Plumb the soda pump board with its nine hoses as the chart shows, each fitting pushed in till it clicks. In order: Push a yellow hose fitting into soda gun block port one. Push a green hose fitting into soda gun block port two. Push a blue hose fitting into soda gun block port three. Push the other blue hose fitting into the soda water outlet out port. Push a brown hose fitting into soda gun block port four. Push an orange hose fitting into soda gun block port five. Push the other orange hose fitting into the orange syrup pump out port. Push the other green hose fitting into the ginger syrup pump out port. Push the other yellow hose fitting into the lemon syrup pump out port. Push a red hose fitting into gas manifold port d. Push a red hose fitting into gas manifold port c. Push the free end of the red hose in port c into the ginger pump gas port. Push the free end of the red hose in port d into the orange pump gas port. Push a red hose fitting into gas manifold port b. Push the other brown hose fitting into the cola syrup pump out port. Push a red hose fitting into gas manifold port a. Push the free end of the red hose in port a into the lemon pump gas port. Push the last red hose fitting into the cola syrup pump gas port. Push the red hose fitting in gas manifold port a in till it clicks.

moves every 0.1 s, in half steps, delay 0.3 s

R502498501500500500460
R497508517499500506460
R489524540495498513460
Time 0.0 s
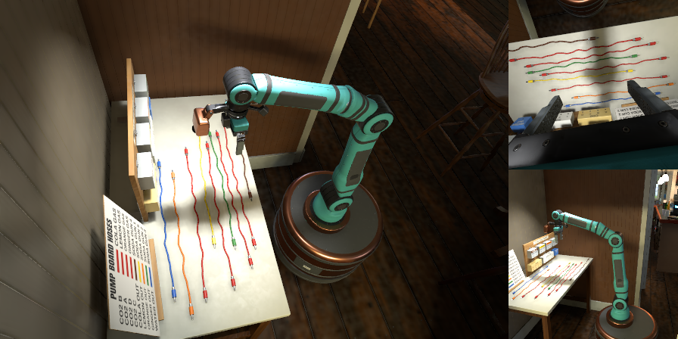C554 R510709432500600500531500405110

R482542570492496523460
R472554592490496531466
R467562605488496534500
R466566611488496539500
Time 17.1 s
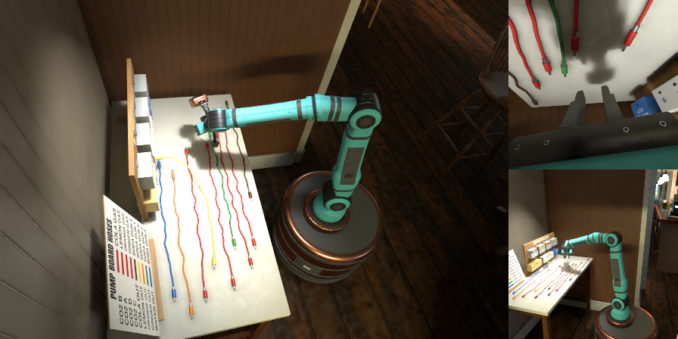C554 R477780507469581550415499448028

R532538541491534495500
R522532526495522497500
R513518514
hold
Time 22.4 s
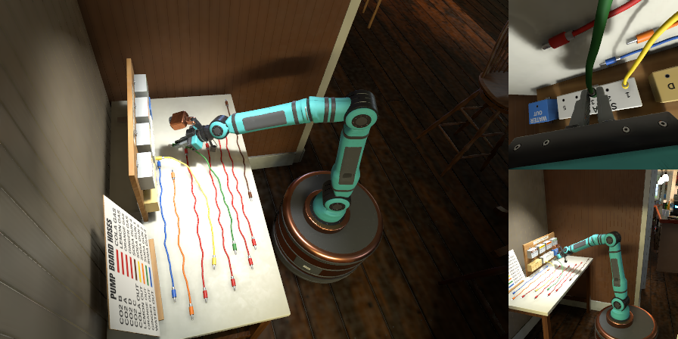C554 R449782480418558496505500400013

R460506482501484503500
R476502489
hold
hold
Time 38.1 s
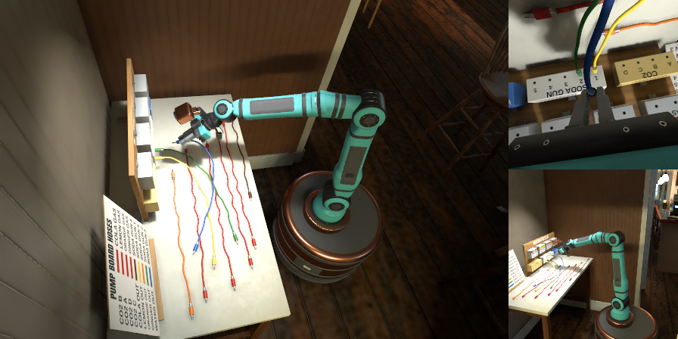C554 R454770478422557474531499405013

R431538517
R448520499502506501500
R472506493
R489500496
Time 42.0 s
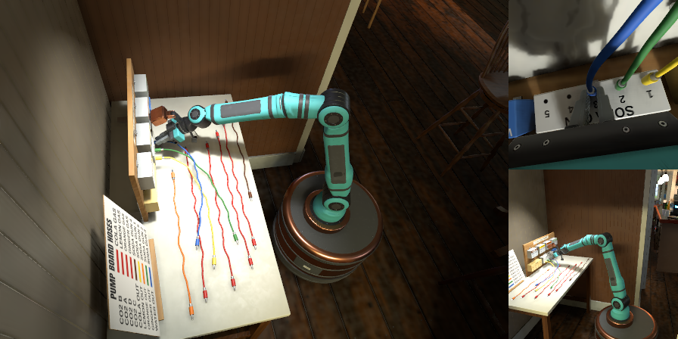C554 R428783485419556481523500403013

R523488504
R542470507500498496500
R568446513501488494500
R586432509502478492500
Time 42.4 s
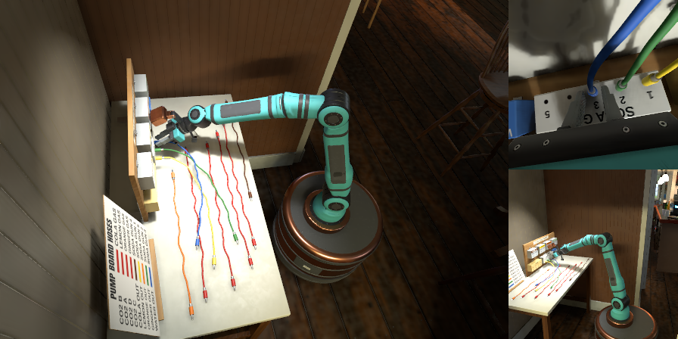C554 R428784485420557481523500403028

R593436481503468490500
R591450443504462489500
R578472404507460488500
R565492383507458488500
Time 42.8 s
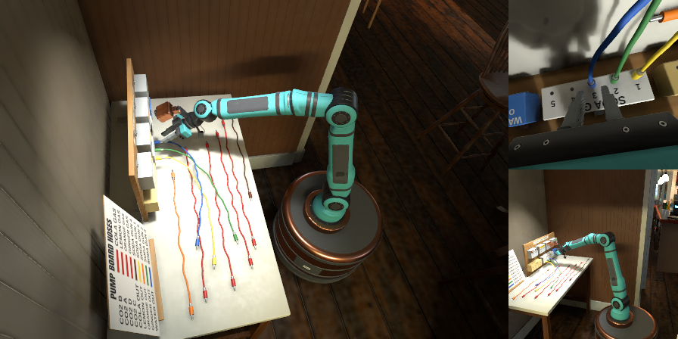C554 R439776487424560476530500405028

R554506370507458488500
R548512369507458488500
R547512366508458490500
R545512365508456490500
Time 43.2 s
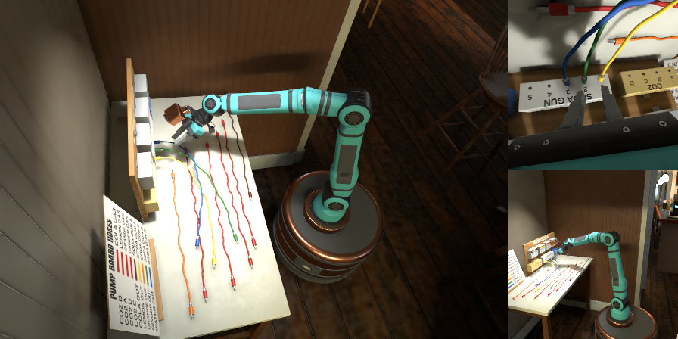C554 R452772472435566462551501414028

R545514365508456490500
R544514367508456490500
R546514368509458491500
R546514368509458491500
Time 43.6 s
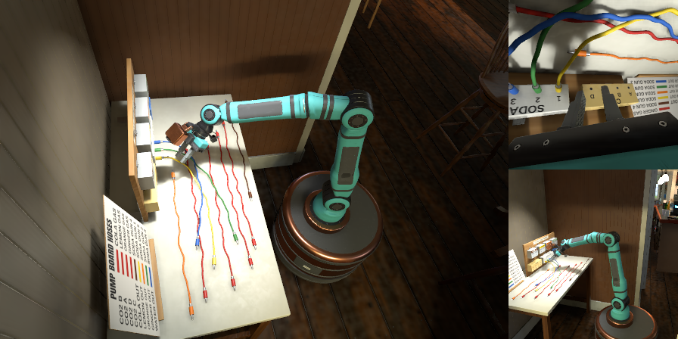C554 R460774450450572451571501429028

R546514368511458492500
R546514368510458494500
R546514368510458494500
R546514368510458494500
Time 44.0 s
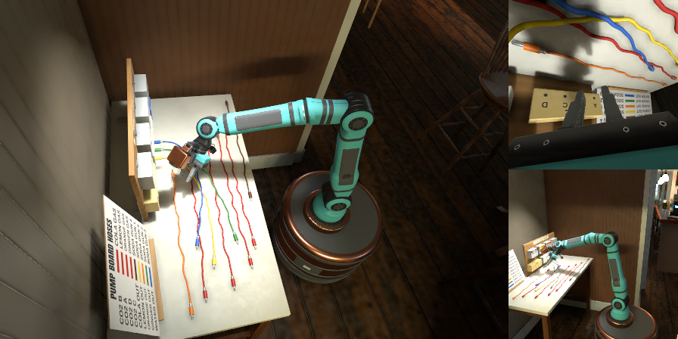C554 R467777428466577446586501448028

R545516369512456495500
R546518372511456497500
R543524377511458497500
R541532385510462499500
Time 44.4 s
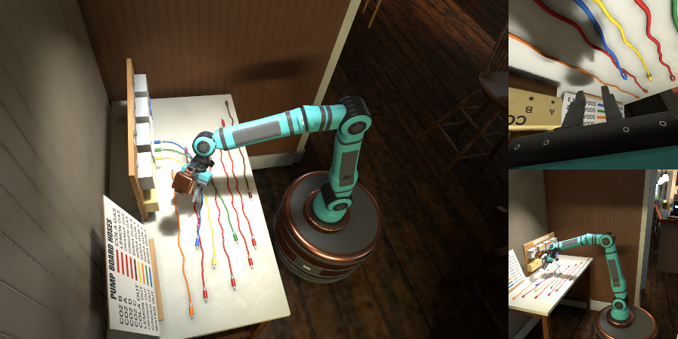C554 R474780406482582445595501470028

R532536410507470499500
R523538437504480500500
R512526466501488498500
hold
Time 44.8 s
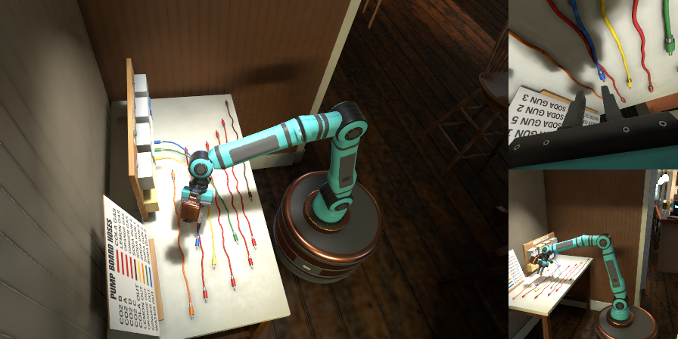C554 R481784386496586449600501494028

hold
R503500499500500500500
hold
R502498501
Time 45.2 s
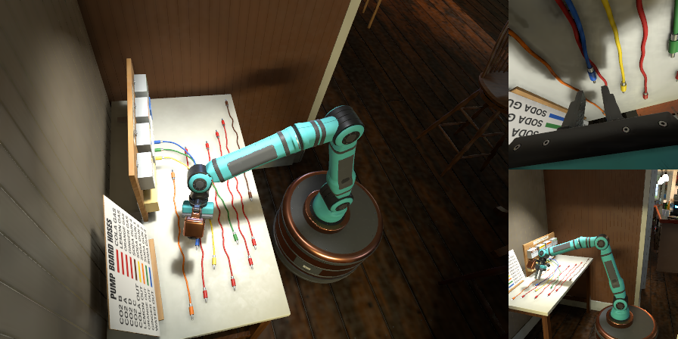C554 R483789380500587450600500501028

R501502498493500501493
R501514494481500501500
R502524492470500500500
R502528492464500498500
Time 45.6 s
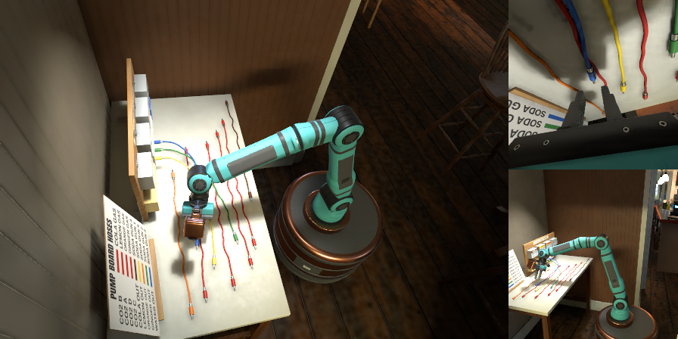C554 R483789380500587450600500501028

R501528494463500500500
R502528492463500500500
R502528492463500500500
R501528494462500499500
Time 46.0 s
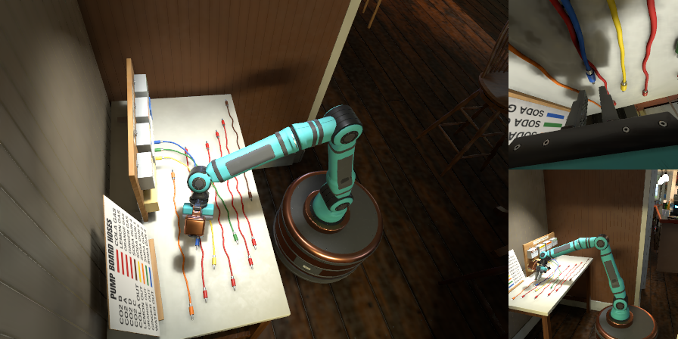C554 R483793378501577437600500501021

R496524495468500500500
R486514497
R482510499
R488506500
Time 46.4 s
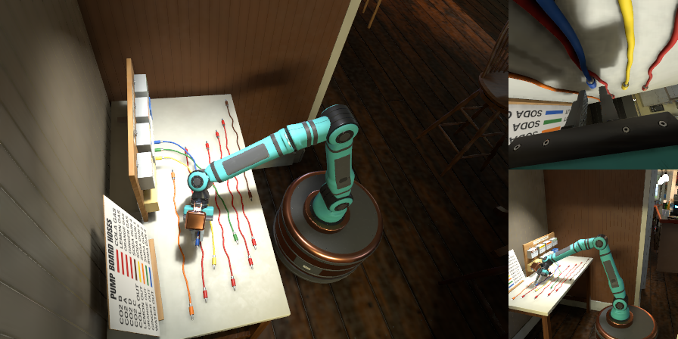C554 R483799377501560420600500501021

R497508501
R500508500
R500508500500500500500
R500508500500500500479
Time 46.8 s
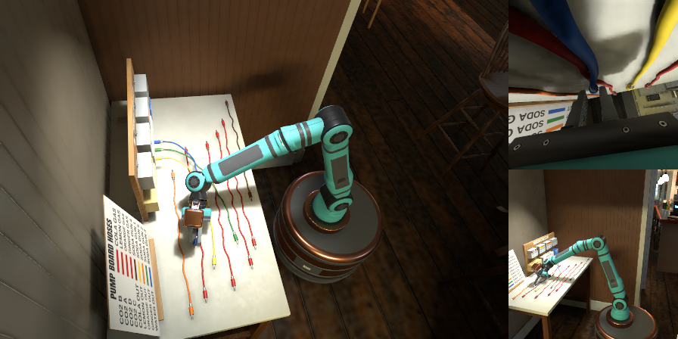C554 R480800377500557418600500501021

hold
hold
hold
R500504500
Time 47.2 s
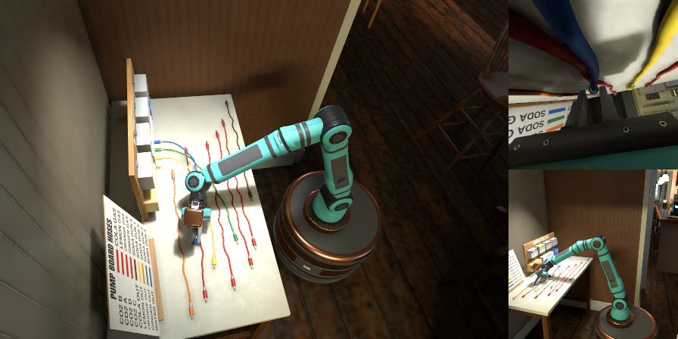C554 R481800377501556417600500501014

R500486500
R500464504503502502500
R497430521503510502500
R497410537502516501500
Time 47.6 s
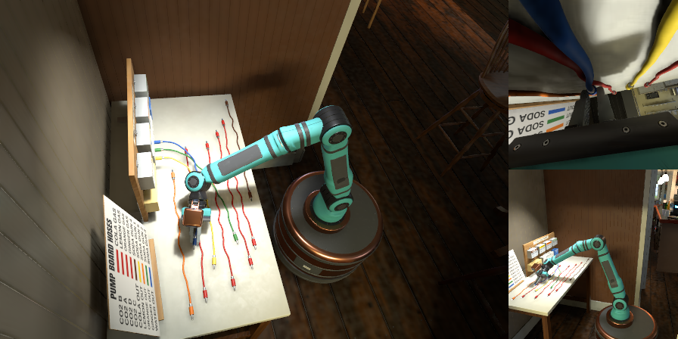C554 R480800377501556417600499501013

R497426535499514502500
R497460521
hold
R499496502500502500500
